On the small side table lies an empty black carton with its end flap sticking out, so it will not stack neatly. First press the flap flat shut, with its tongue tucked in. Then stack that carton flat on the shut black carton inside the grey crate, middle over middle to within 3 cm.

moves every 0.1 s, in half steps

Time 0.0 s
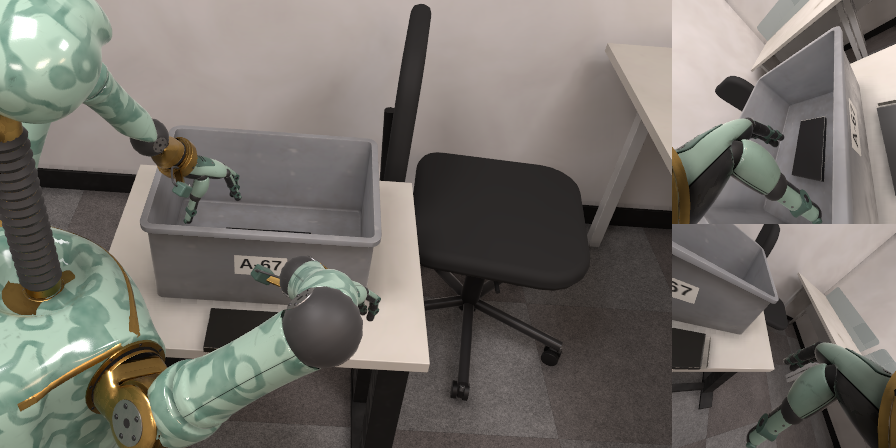C542 R518703420500600500572500569080t513490603i518589604m503590605e507629357 L464705486500600500428500431081t513510603i518411604m503410605e420619447

R498500499 L498500499
R498496499 L498496499
R498484499e503484504 L498484499e503486504
R496468498e502468505 L496468498e504468504
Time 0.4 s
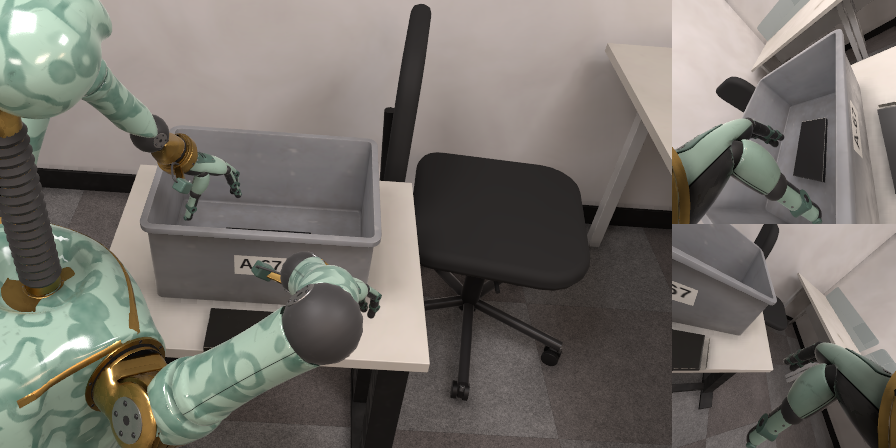C542 R518700420500600500572500569080t513490603i518589604m503590605e506628357 L464702486500600500428500430081t513510603i518411604m503410605e419618447

R496454498e501458503 L496456498e504460502
R498446499e496456500 L498446499e499458497
R498452499e499458502 L498452499e500460500
R498458499e502460505 L498458499e503462504
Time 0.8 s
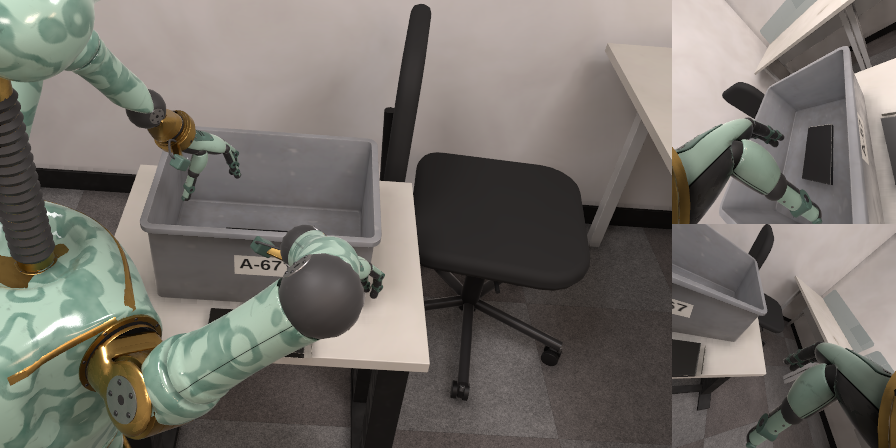C542 R518690420500600500572500569080t513490603i518589604m503590605e506618356 L464691486500600500428500430081t513510603i518411604m503410605e419608446

R498462499e504462506 L498462499e506464505
R498460499e502462505 L498460499e504462504
R498460499e502462505 L498462499e504462504
R496464498e504462506 L496464498e506464505
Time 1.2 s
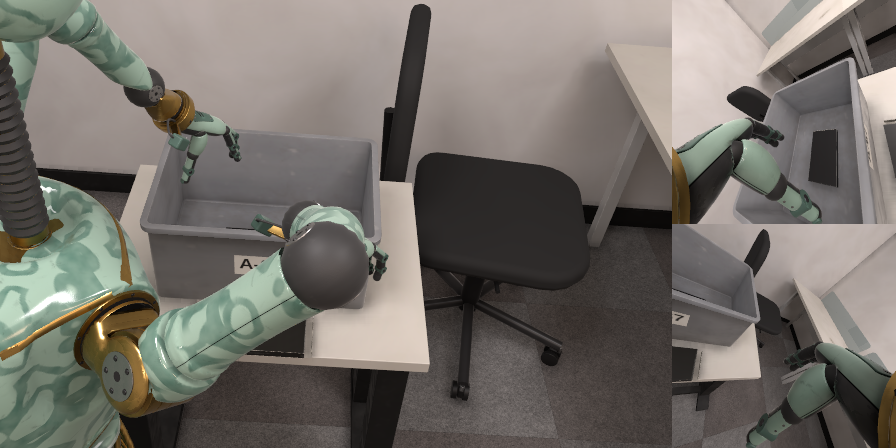C542 R518681420500600500572500569080t513490603i518589604m503590605e506609356 L464683486500600500428500430081t513510603i518411604m503410605e419599446

R496472498e508466511 L496472498e511466510
R498486499e509482509 L498484499e509482509
hold
hold
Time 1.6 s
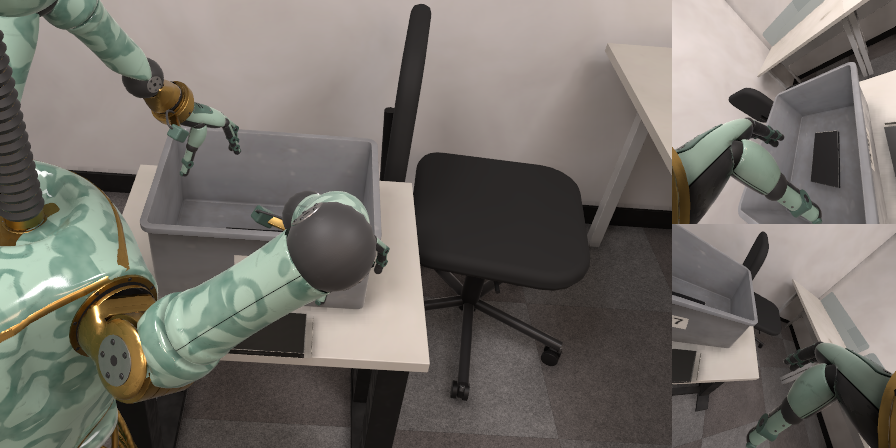C542 R518678420500600500572500569080t513490603i518589604m503590605e507604357 L464680486500600500428500430081t513510603i518411604m503410605e420594448

hold
hold
L496500498
L499502497
L505508494496500498500
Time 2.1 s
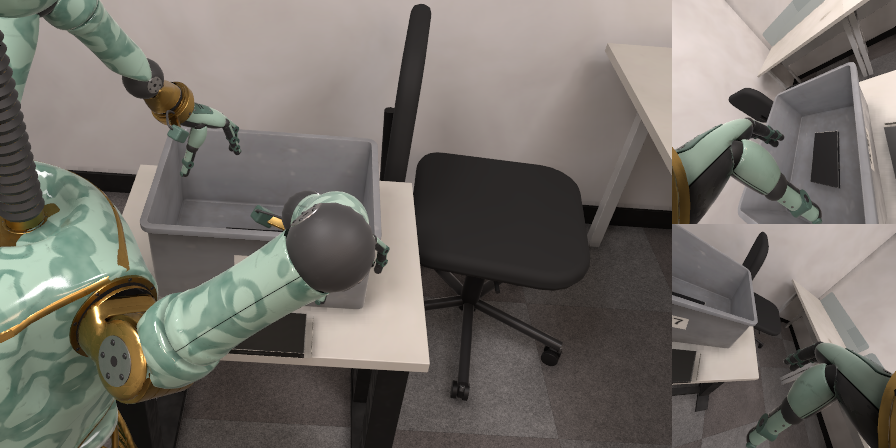C542 R518678420500600500572500569080t513490603i518589604m503590605e507604357 L464680486500600500428500430081t513510603i518411604m503410605e420595447

L515516483492498494500
L525526472487496491500
L534536463480496490500
L542542452475494487500
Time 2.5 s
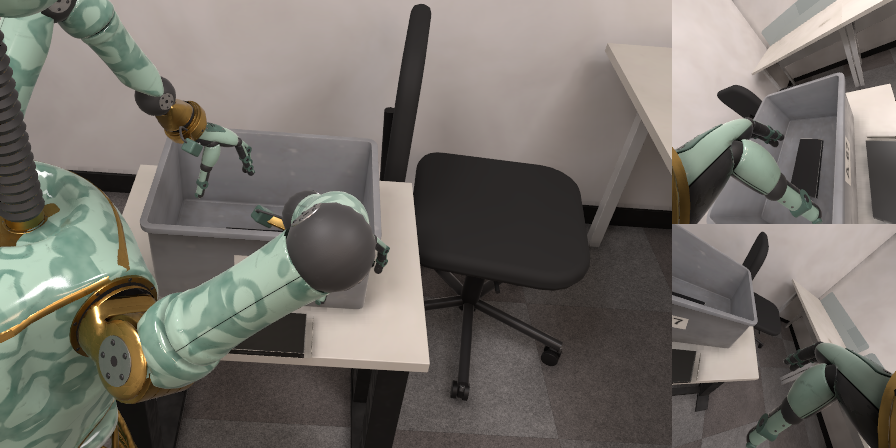C542 R518678420500600500572500569080t513490603i518589604m503590605e507604357 L472687479507599488430496429081t513510603i518411604m503410605e423598451

L547548439469490482500e532538534
L550550427461486480500
L552550414454482479500
L554548406448476478500
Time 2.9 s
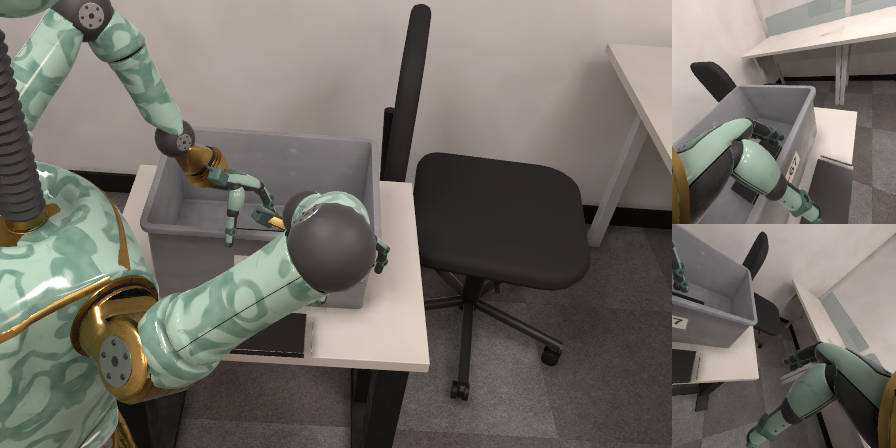C542 R518678420500600500572500569080t513490603i518589604m503590605e507604357 L484698461524589460438483424081t513510603i518411604m503410605e430607459

L552544401441470479500e534574540
L551536400436464481500e531580536
L548526401430456483500e525590535
L543518410425448484500e517596533
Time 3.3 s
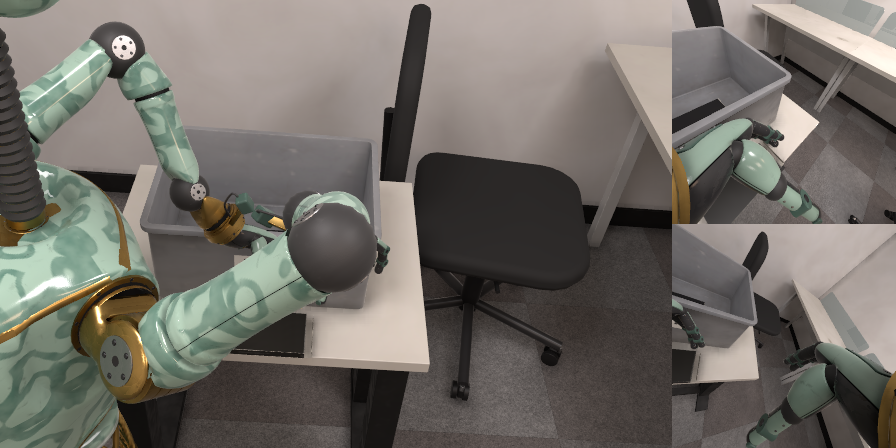C542 R518678420500600500572500569080t513490603i518589604m503590605e507604357 L497704438551557435457452424081t513510603i518411604m503410605e437624467

L539512423421442487500
L532508440420436493500
L527510460420430498500
L522514480420426502500
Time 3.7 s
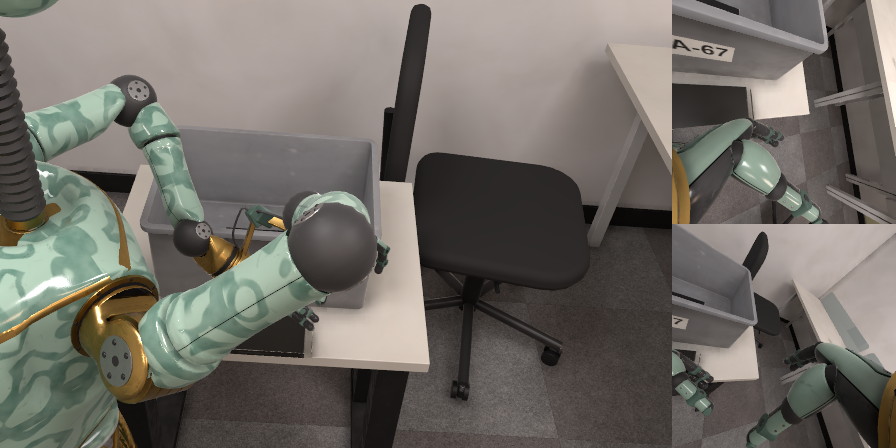C542 R518678420500600500572500569080t513490603i518589604m503590605e507604357 L506706427584517449487414451081t513510603i518411604m503410605e438646471

L513520497423424506500e479600501
L501528512427422510500e471600494
L489540521430422514500e470588489
L478548527436424517500e468578484
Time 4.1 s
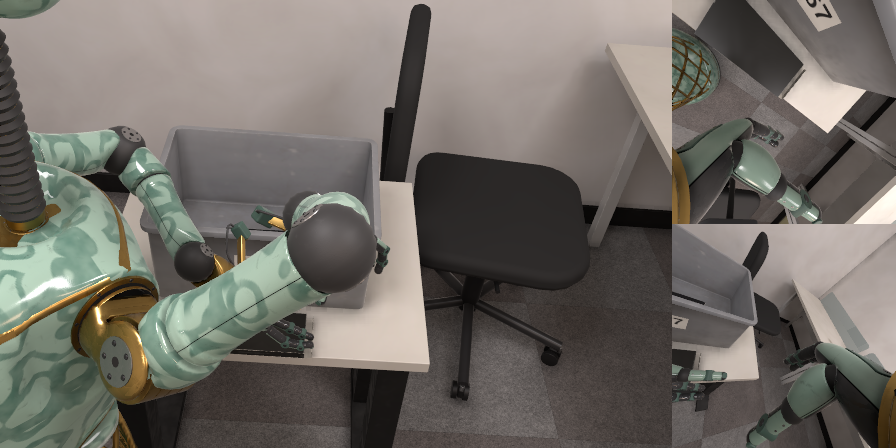C542 R518678420500600500572500569080t513490603i518589604m503590605e507604357 L507713432600509500509401505081t513510603i518411604m503410605e433667469

L467554530443426520500e465570480
L460560531451430522500e464562477
L452560527455434522500e464554477
L448558523462440521500e466544478
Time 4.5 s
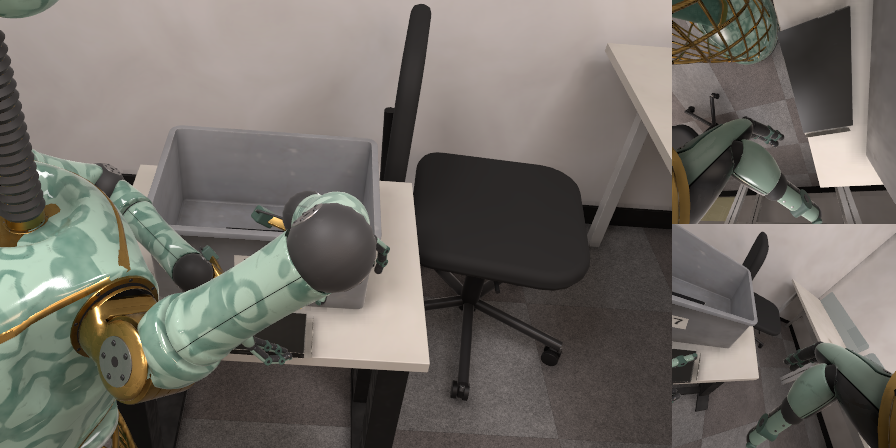C542 R518678420500600500572500569080t513490603i518589604m503590605e507604357 L497727440585533542511412547081t513510603i518411604m503410605e424681465

L448552519469448520500e470536480
L451544513475454519500e473530482
L457536510481464515500e479522485
L465528507485472512500e483516489
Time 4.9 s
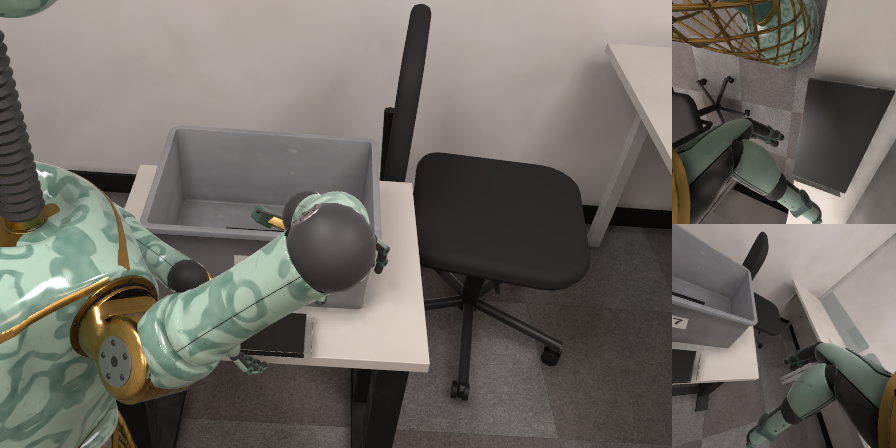C542 R518678420500600500572500569080t513490603i518589604m503590605e507604357 L487737443563552558504423564081t513510603i518411604m503410605e418688461

L476520503491482509500
L486510502496492504500
hold
hold
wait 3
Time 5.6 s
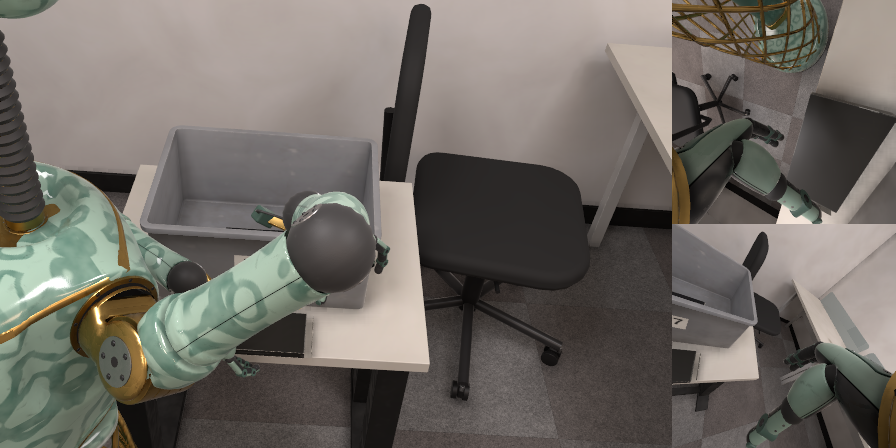C542 R518678420500600500572500569080t513490603i518589604m503590605e507604357 L484739444557556560502426567081t513510603i518411604m503410605e416689460

L496498498
hold
hold
L498536508t500498501i500502501m500502500
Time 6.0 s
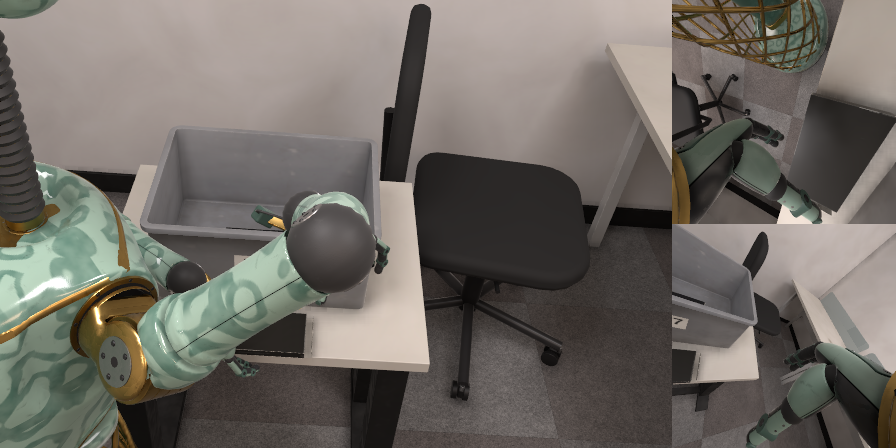C542 R518678420500600500572500569080t513490603i518589604m503590605e507604357 L484739444558556560502426567081t513510603i518411604m503411605e416689460

L500570518501498498500t500490501i500510501m500511500
L498566513t500489501i500511501m500512500
L497546505500500500500i500510500m500511500
L498524499t500489501i500505501m500502500
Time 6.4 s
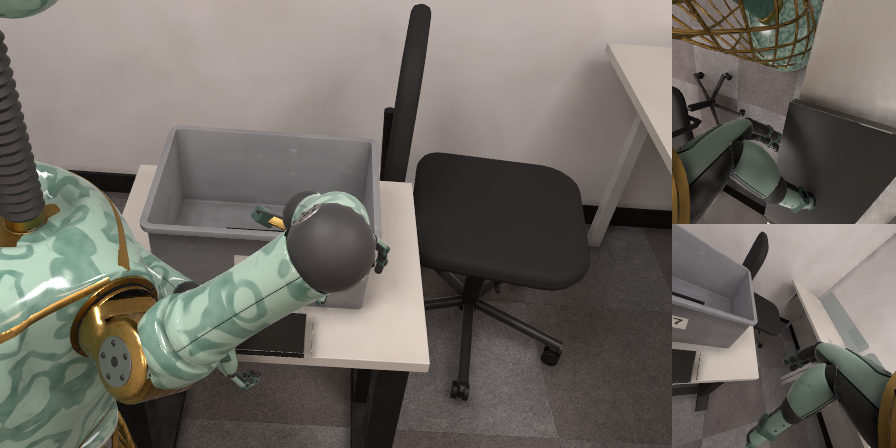C542 R518678420500600500572500569080t513490603i518589604m503590605e507604357 L484752446557555561501425567063t513500605i518424606m504423605e416691457

L498506495t500497500i500502500m500503500
L496500485t500492501i500503500
L496500473
L496500469t501492500i500502500m500502500
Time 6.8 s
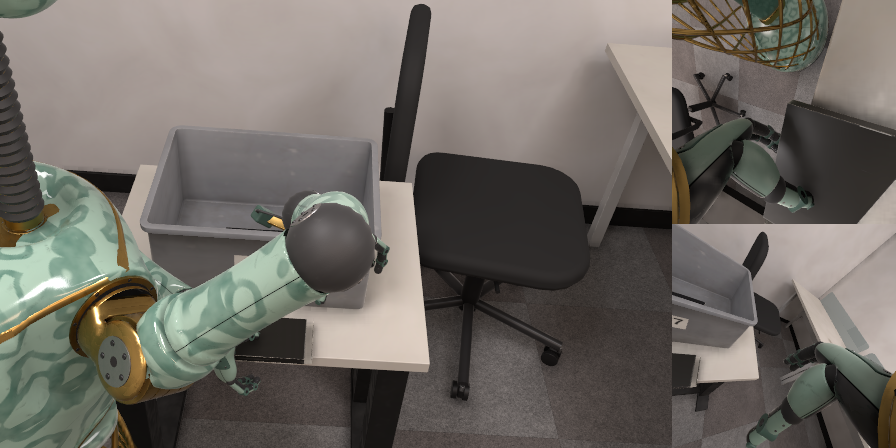C542 R518678420500600500572500569080t513490603i518589604m503590605e507604357 L484752442557555561501425566059t511498605i518427606m504425605e417692455

L497500471
L498488481502500501500i500501500
L497478492504500500500
L496484498516500499500t501493500i500504500m500503500
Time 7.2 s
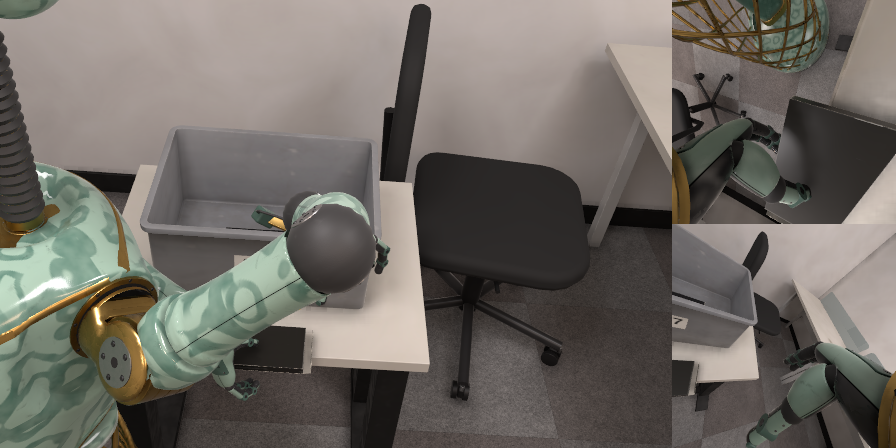C542 R519678420500600500572500569080t513490603i518589604m503590605e507604357 L484749439557553563501423564052t513492605i518428606m504426605e418693453

L498494499530500499500t500493500i500505500m500504500
L499500497535500497500t500498500i500501500m500503500
L496500498535500497500t500495500i500503500m500503500
L496500498534500499500t501482497i500511499m500507499
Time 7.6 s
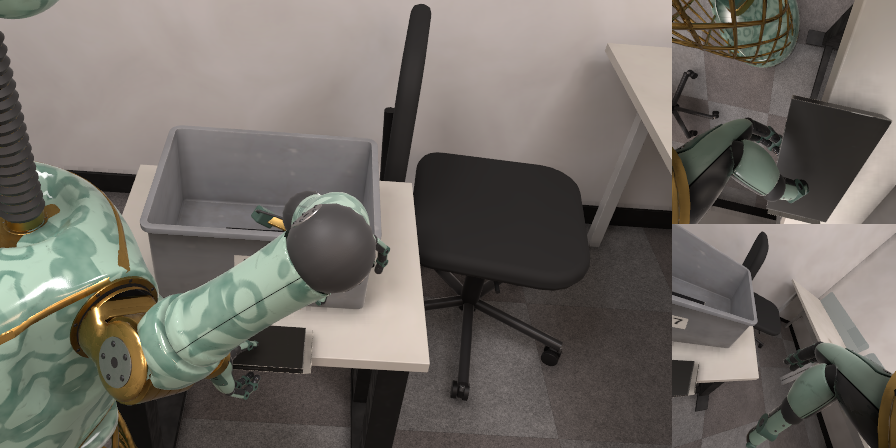C542 R518678420500600500572500569080t513490603i518589604m503590605e507604357 L484749439557535574501409542042t513486605i518432606m504431605e421695448

L496502498534500499500t500496500i500505500m500505500
L498504499535500497500i500503500m500505500
L497504501533500497500t499500500i500503499m500501500
L497504501532500498500t501484496i500512497m500505499
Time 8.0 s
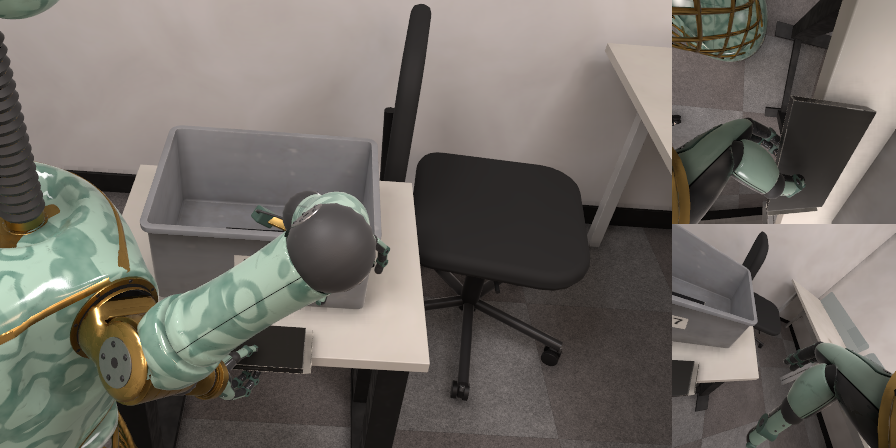C542 R518678420500600500572500569080t513490603i518589604m503590605e507604357 L484749440558514580500401517029t513480604i518440605m504436605e425696440

L497504501531500500500t500499500i500502500m500501500
L497502501520500501500t501488497i500508498m500506499
Lt500509502i500496502m500502501
Li500496501
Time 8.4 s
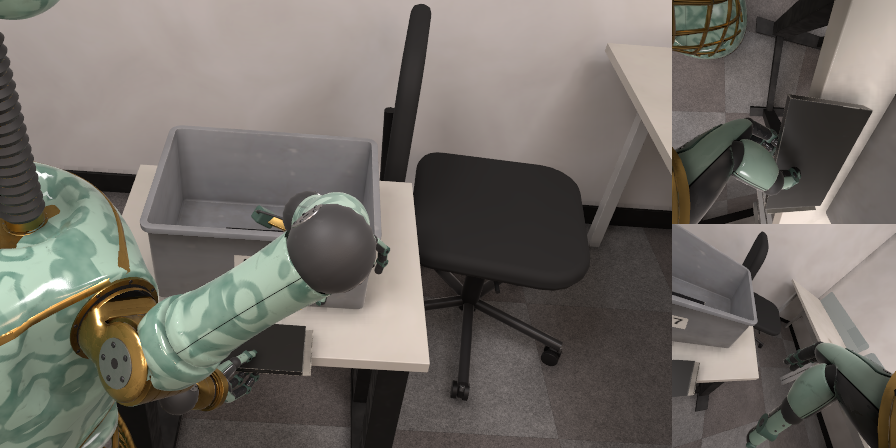C542 R518678420500600500572500569080t513490603i518589604m503590605e507604357 L484749440558504582501400505020t513475604i518444605m504440605e427696434

hold
hold
Lt500497500i500503500m500503500
Lt500494500i500505500m500506500
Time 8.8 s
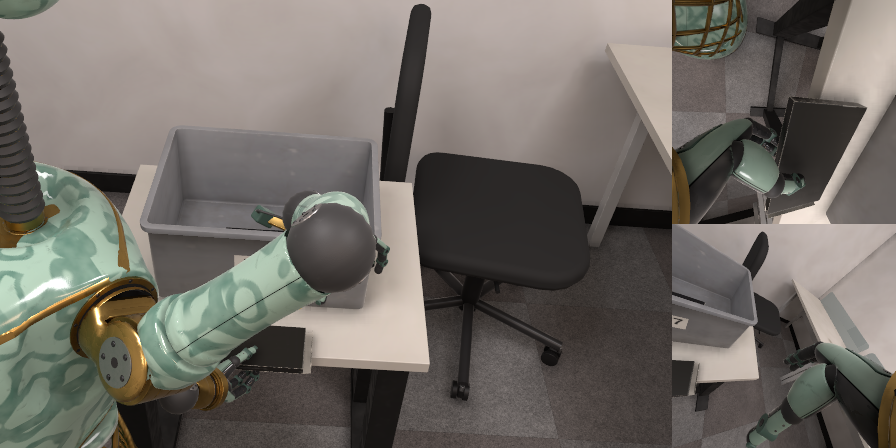C542 R518678420500600500572500569080t513490603i518589604m503590605e507604357 L484749440558504582501400505024t513479605i518442605m504442606e427696434

Li500505500
Lt500495500i500505500m500506500
Lt500495500i500505500m500506500
Li500505500m500506500
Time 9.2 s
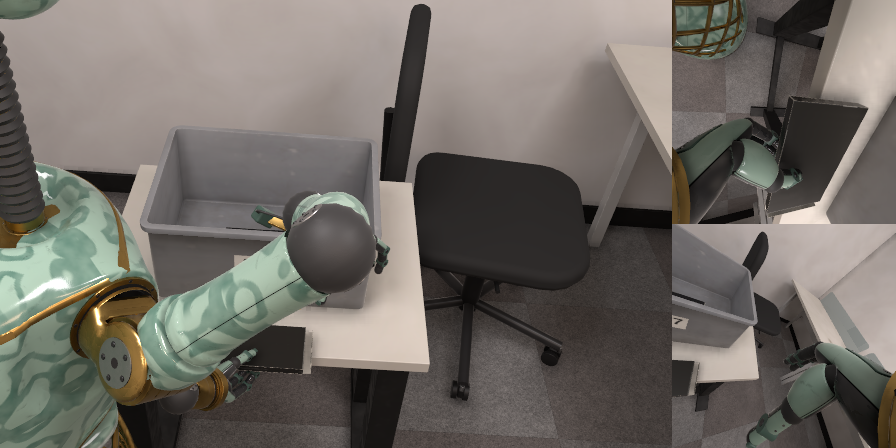C542 R518678420500600500572500569080t513490603i518589604m503590605e507604357 L484749440558504582501400505012t513474605i518449606m504449606e427696434

L497500501501500498500t499500500i500506500m500506500
Li500506499m500500499
Lt500493498i500502499m500502498
Lt501487496i500503498m500502498
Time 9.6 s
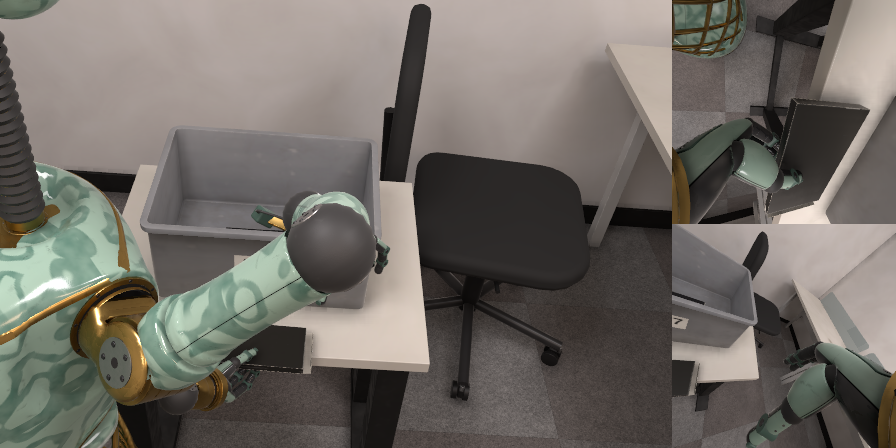C542 R518678420500600500572500569080t513490603i518589604m503590605e507604357 L484749440558504582500400505011t513474605i518451605m504450605e427696434

Lt502483495i500505497m500505498
R501506503507496508500 L496486498t501486495i499507497
R505514507517490520500 L496468498t501487496
R509520509520488526500 L498444495500504500500m500506498
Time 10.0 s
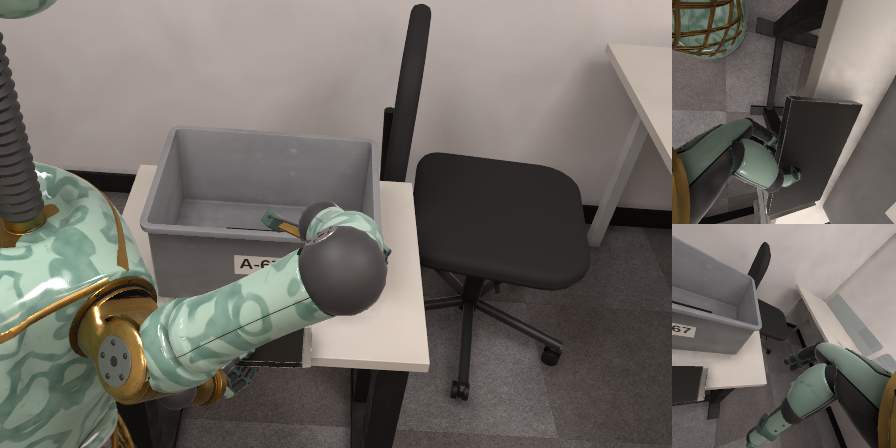C542 R519680422489599507568502573080t513490603i518589604m503590605e509607354 L484744439558504581500400505009t513472604i517450605m503450605e426696436

R510520512522486527500 L498424490500506500500e493496532
R508520511522486527500 L496416489501508498500
R506520510520488526500 L495412488501508498500
R507520513520488526500 L496410489503508499500
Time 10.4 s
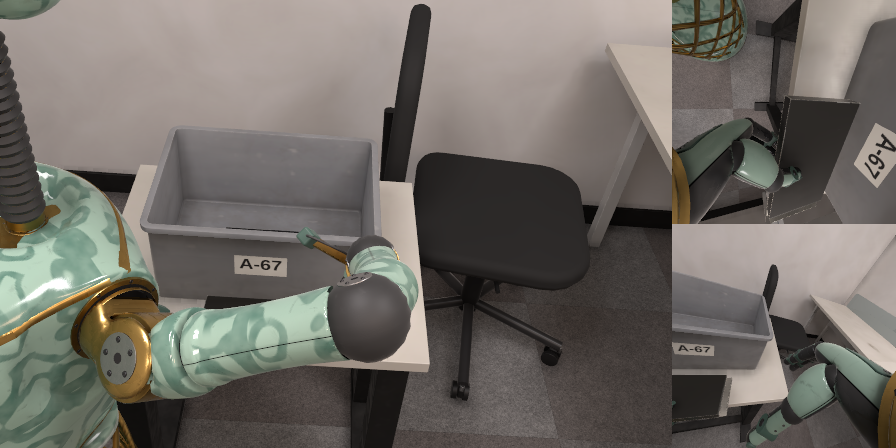C542 R521685425467592520560504580080t513490603i518589604m503590605e515616349 L484725436563505577501400506009t513472604i517450605m503451605e425694443

R509520513523488525500 L498412495503510499500
R508522511523488525500 L503414508501512498500
R504522509521486524500 L509416522501516498500
R499516511517488520500e513584493 L511438530503516499500
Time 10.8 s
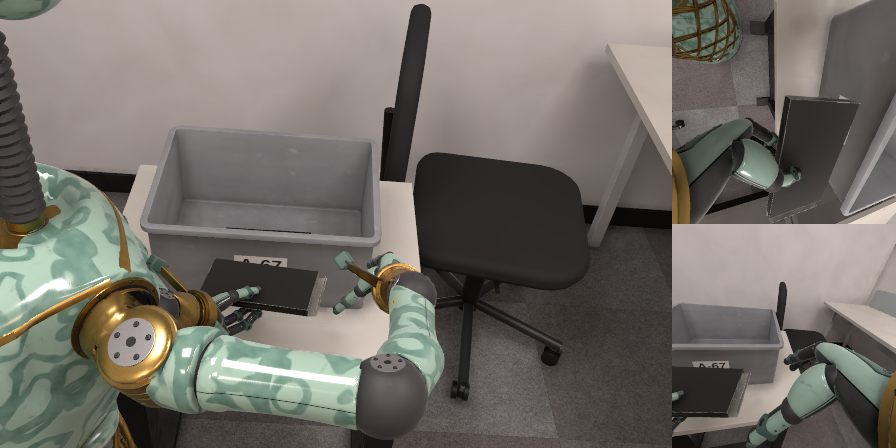C542 R523689428448580530551501586080t513490603i518589604m503590605e521635344 L486707439572505570502400506009t513472604i517450605m503451605e428690451

R493512510513492513500e507570495 L510466534503512499500
R492510507510494512500e500568496 L508480533501510498500e497488519
R492508507508494511500e496576500 L507482530501510498500e489484530
R493510505509496509500e491582504 L509480531501512498500
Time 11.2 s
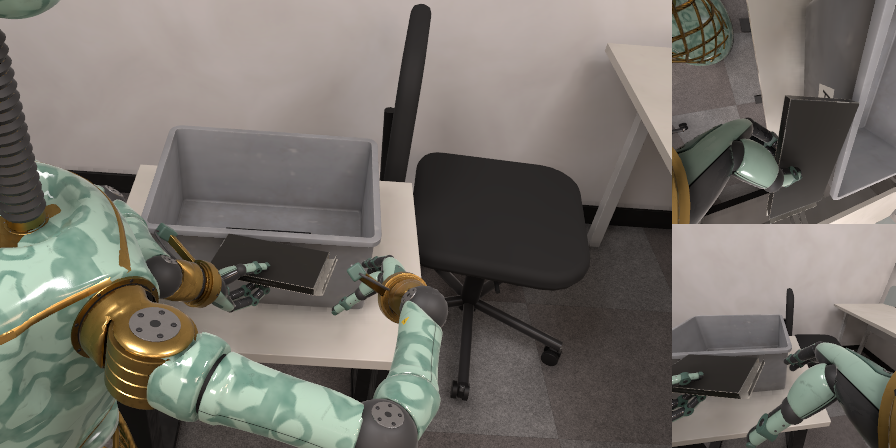C542 R522691430439572532547500588080t513490603i518589604m503590605e521651343 L488702446577505563502400505009t513472604i517450605m503451605e426686458

R487516509512494513500e484588510 L512482538501514498500
R474522516512492515500e473604522 L515482546501514498500
R467526517512494515500e461606528 L516482553501516498500
R474520512509500513500e466576523 L511484541501512498500
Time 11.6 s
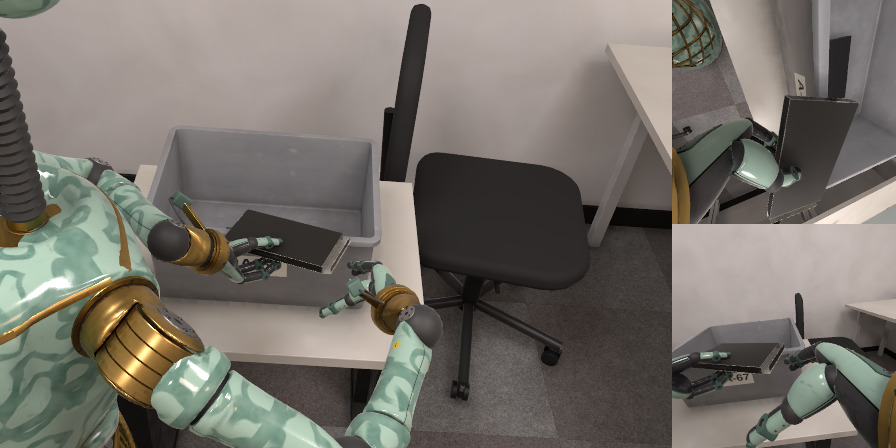C542 R516696433430562535543497590080t513490603i518589604m503590605e515672346 L492698456584504554501400505009t514472604i517450605m503451606e420680467

Re484534514 L503492517t499488496
R496500500502500501500 L498498499500502500500
hold
L498500499
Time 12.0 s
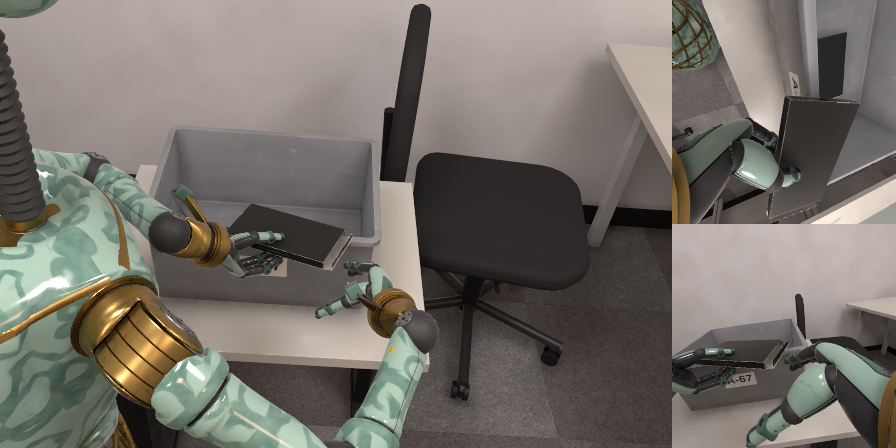C542 R516696433429561536543497590080t513490603i518589604m503590605e513676347 L493698457585504553502400505009t513472604i517450605m503451606e419679469

R496494504495496497500
R491484513485492495500e522476527
R490480515485492495500e524470528
R494488508493496496500
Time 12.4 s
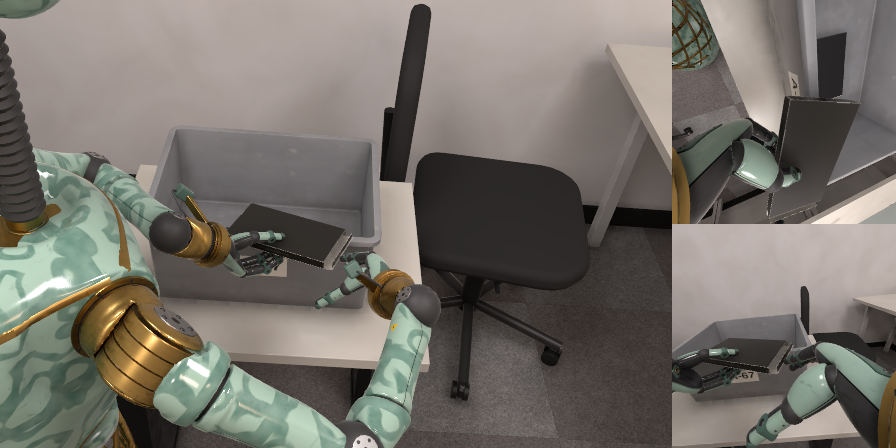C542 R515694435430566527539503592080t513490603i518589604m503590605e516672351 L493698457585504553502400505009t513472604i517450605m503451606e419679469

hold
hold
hold
hold
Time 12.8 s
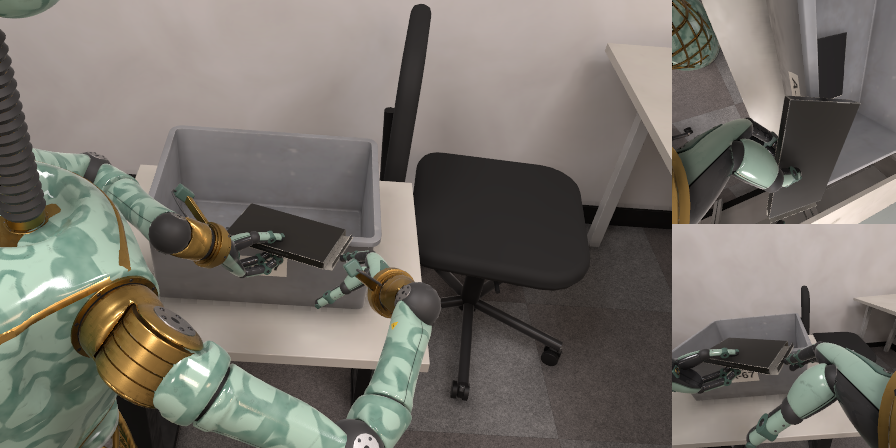C542 R515694435430566527539503592080t513490603i518589604m503590605e516672351 L493698457585504553502400505009t513472604i517450605m503451606e419679469

hold
R494500499
hold
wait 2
R491504500
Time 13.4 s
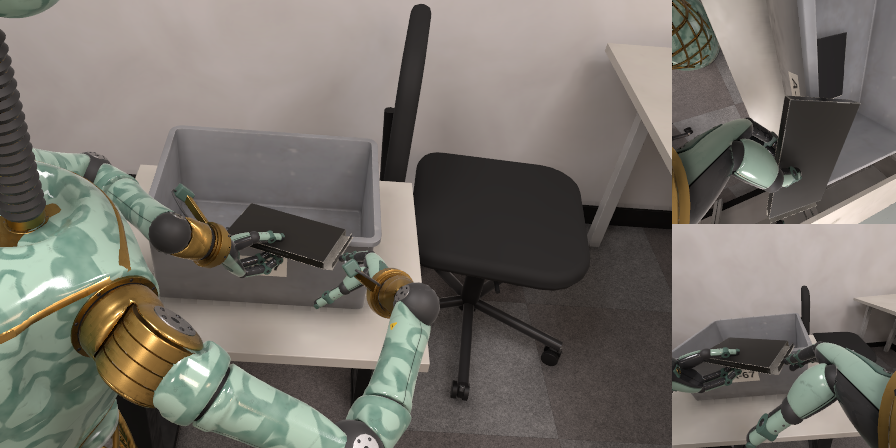C542 R515694435430566527539503592080t513490603i518589604m503590605e516672351 L493698457585504553502400505009t513472604i517450605m503451606e419679469

R486508502500502500500
R485510504e502496501
R487508503e504494502
R489506504e503496504
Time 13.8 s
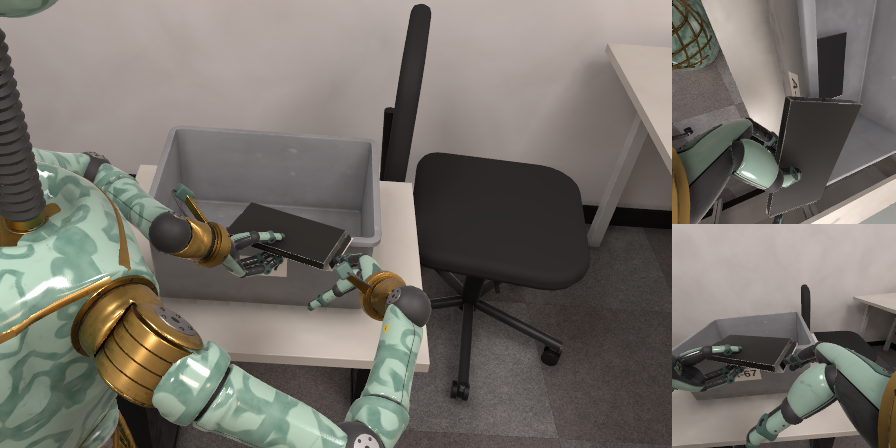C542 R512696435430566528539503592080t513490603i518589604m503590605e516671350 L493698457585504553502400505009t513472604i517450605m503451606e419679469

R489504504e504494504
R489502504
R489500504
R490498502
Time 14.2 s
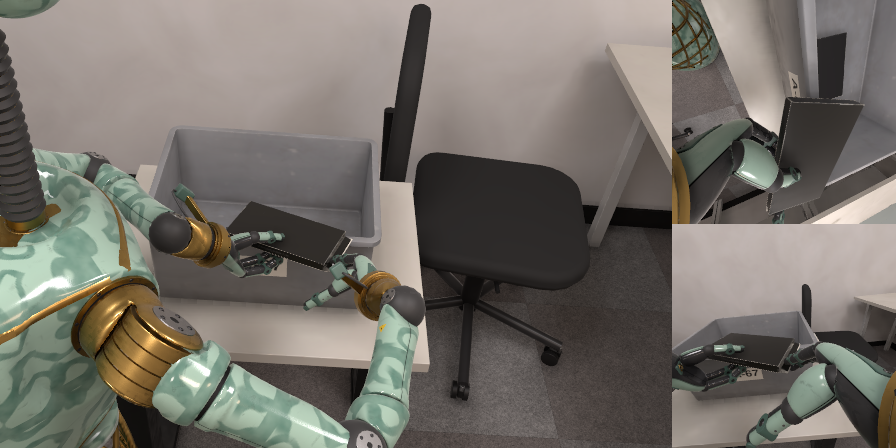C542 R511696436430566528539503592080t513490603i518589604m503590605e517670350 L493698457585504553502400505009t513472604i517451605m503451606e419679469

R493496501e505490503 Li500507498m501506497
R493494501e507486504
R493492501e504490504
R495490502
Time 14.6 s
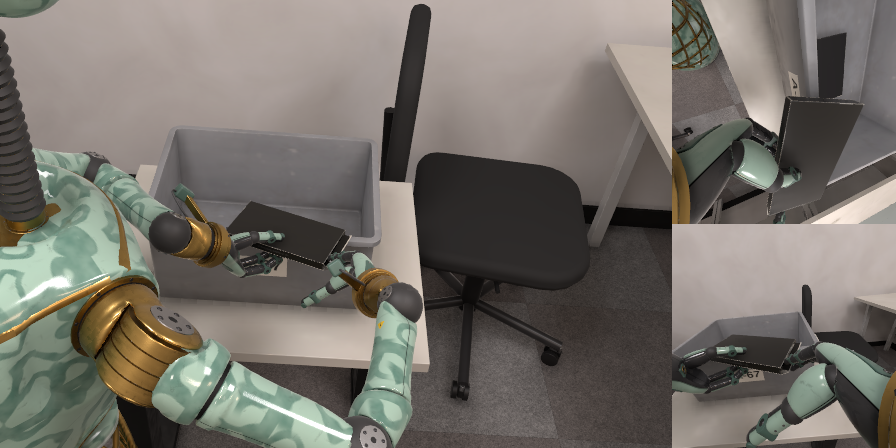C542 R510695437430566528540503592080t513490603i517590604m503590605e518668349 L493698457585504553502400505009t513472604i517451605m504451605e419679469

R495490502
R495490502
R496492500
R496496500
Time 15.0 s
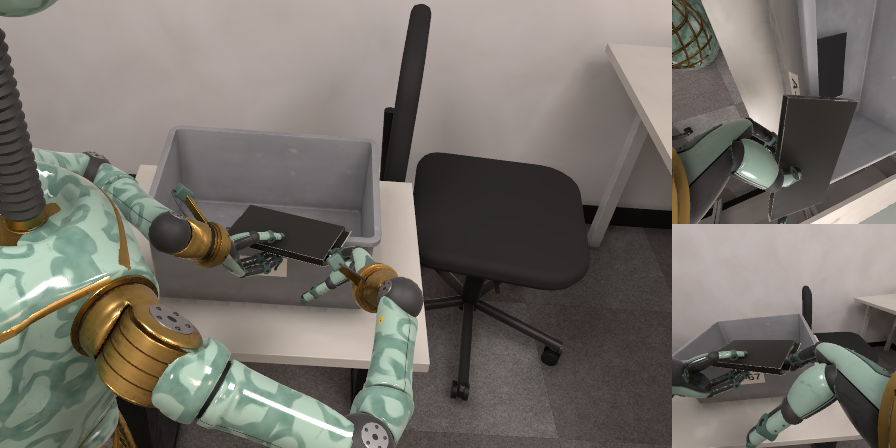C542 R510693437430566528540504592080t513490603i517590604m503590605e518667350 L493698457585504553501400505009t513472604i517450605m504451605e419679469

R496498500i501499500
hold
hold
hold
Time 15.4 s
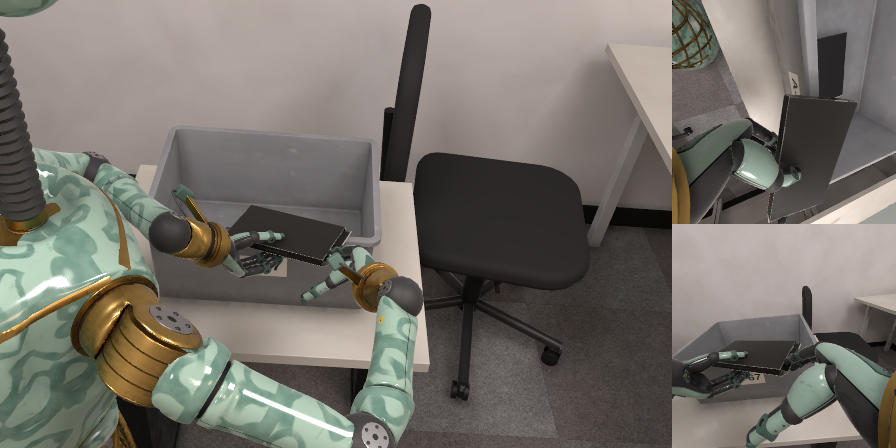C542 R510693437430566528540503592080t513490603i518589604m503590605e518667350 L493698457585504553501400505009t514472604i517450605m504451605e419679469

hold
hold
Ri501500500
R496498500499500497500
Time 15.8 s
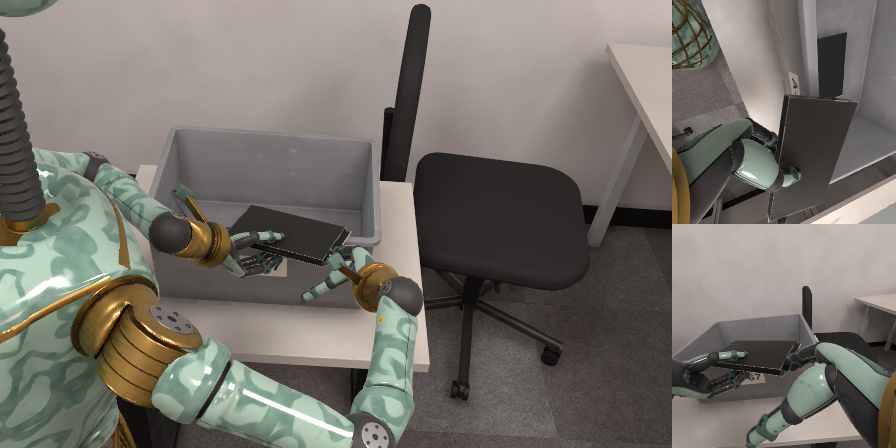C542 R510693437430566528540503592080t513490603i518589604m503590605e518667350 L493698457585504553501400505009t514472604i517450605m504451605e419679469

R495496502499500493500
R495492502497498492500
R493492501i501499500
R492496503i501498500
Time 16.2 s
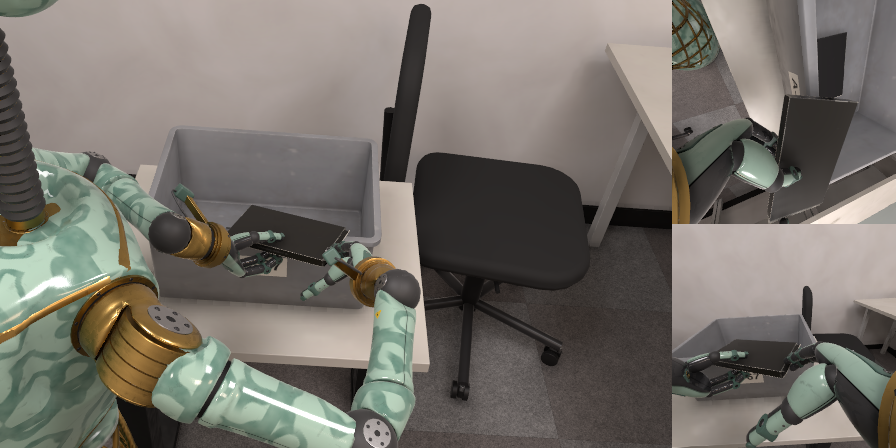C542 R509692437432569526539503592080t513490603i518589604m503590605e519666350 L493698457585504553501400505009t514472604i517450605m504451605e419679469

R492498503i500500501
R493498501i499501500
hold
hold
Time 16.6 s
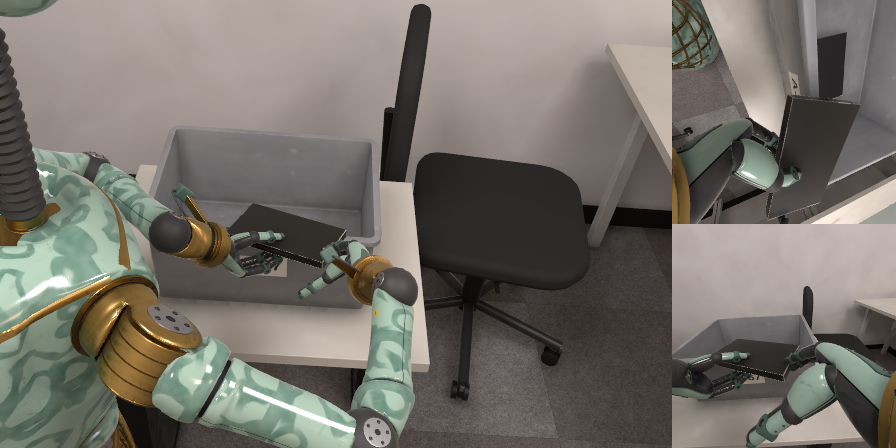C542 R509692437432569526539503592080t513490603i518589604m503590605e519666350 L493698457585504553502400505009t513472604i517450605m504451605e419679469

R492502498501504503500
R487504498503508504500 Lt498488496
R487504498503506504500
hold
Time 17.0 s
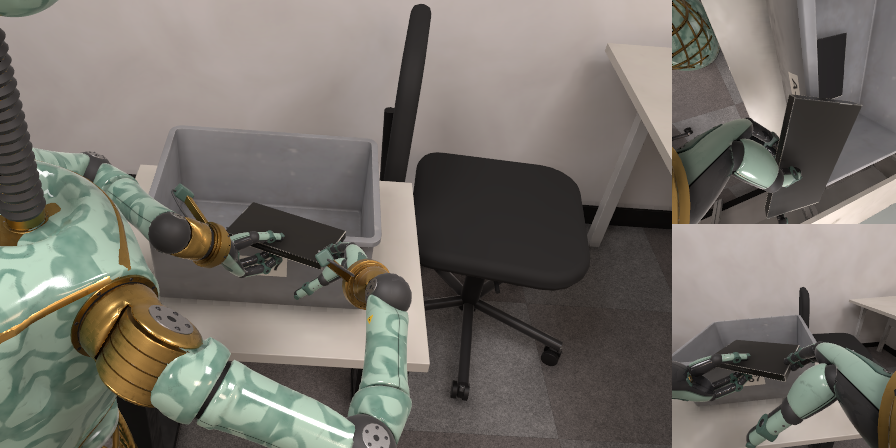C542 R508692437432567530543503590080t513490603i518589604m502591605e518666348 L492698457585504553502400505009t513472604i517450605m504451605e419679469

Rm502498501
hold
R498500499
R508498493m502497501
R521496486m502497500 L497496505498498499500
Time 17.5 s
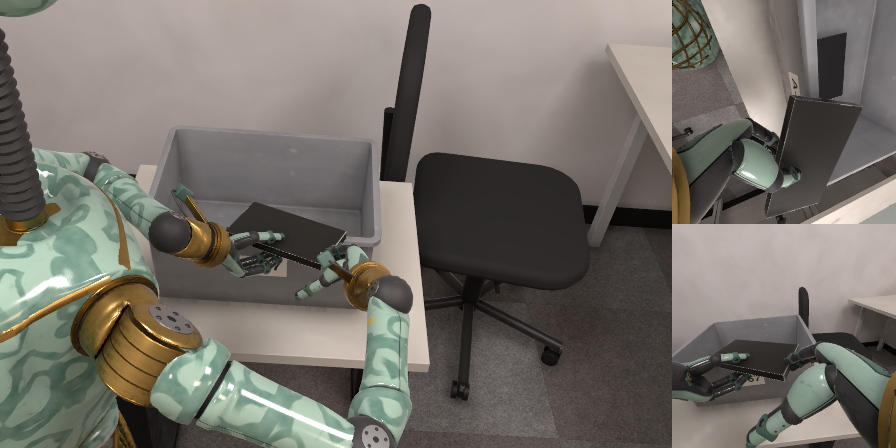C542 R509692436432567530543503590080t513490603i518589604m504589606e518666348 L493698457585504553502400505009t513472604i517451605m504451605e419679469

R526496475m500499500 L491488540489492504500
R525496468m499501500 L488478577479484505500
R523498467 L484474593475480505500
R525498468 L483476595472480506500
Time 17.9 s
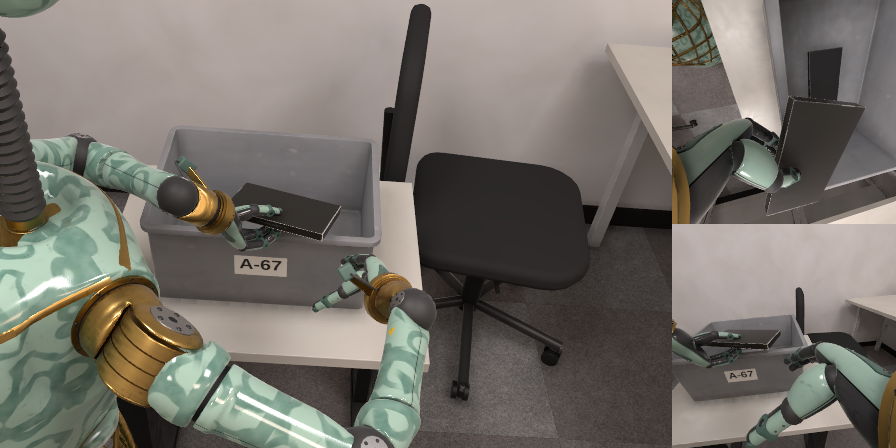C542 R515691430432567530543503590080t513490603i518589604m504589606e518664344 L490694471579514560504402518009t512472604i517451605m504451605e414673475

R524498465 L486480589472478506500
R522498466e493512492 L487486583472478506500
R514498478e494518499 L487494574471478508500
L488506568471478508500
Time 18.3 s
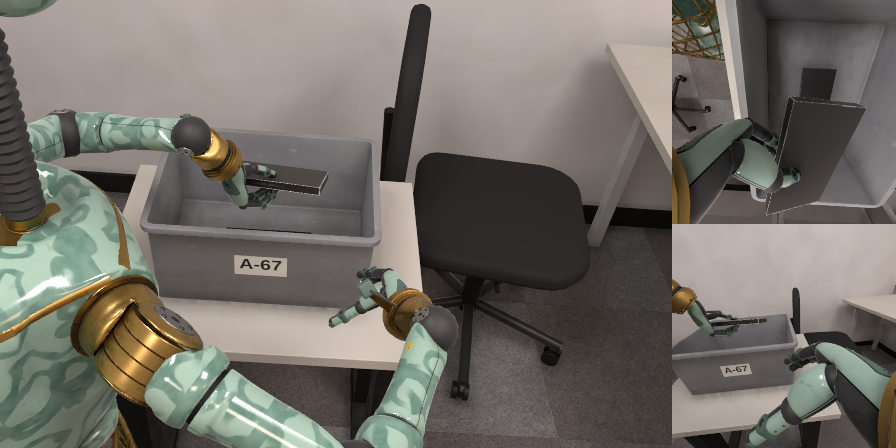C542 R520691424432566530543503590080t513490603i518589604m503589606e516665340 L487692490567533567504409541009t512472604i517451605m504450605e410667479

R498500499 L490536560473480504500t501488496
L490566551478484504500
L492586534482490504500e507530486
L496596516488496501500
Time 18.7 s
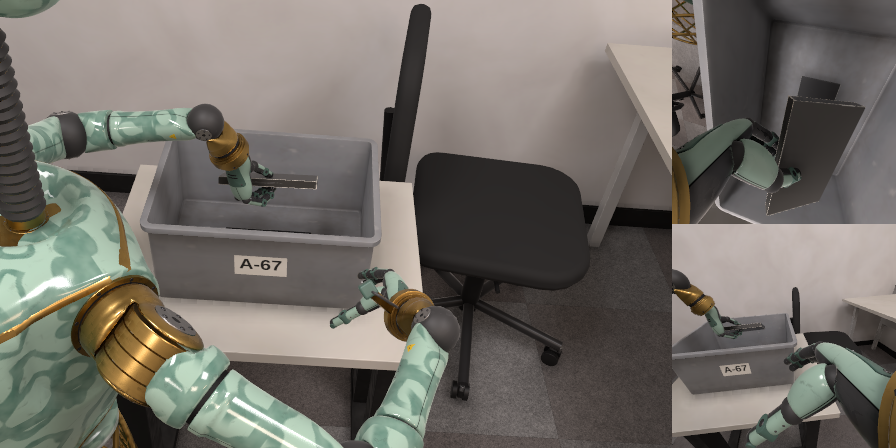C542 R521691424432567530543503590080t513490603i518589604m503589606e516665340 L486705502558547567501418557009t513472604i517451605m504451605e410669478

L497600505493500501500
L495598502495500502500
L496586500
L496570498498502499500
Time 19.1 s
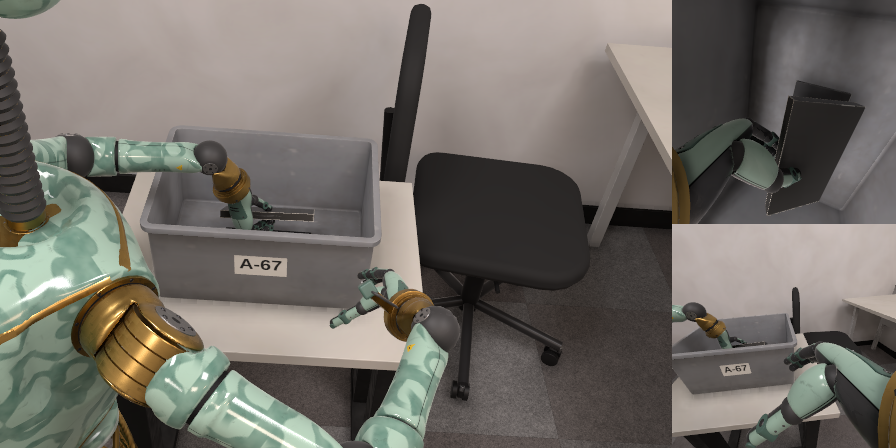C542 R521691424432567530543503590080t513490603i518589604m503589606e516665340 L486726503557550565501421561009t513472604i517451605m504451605e412675474

L497552496
L497536496t500491498i500506498m500505498
L496516498t500497499i500502499m500502499
L496504498t500501500i500499500m500499500
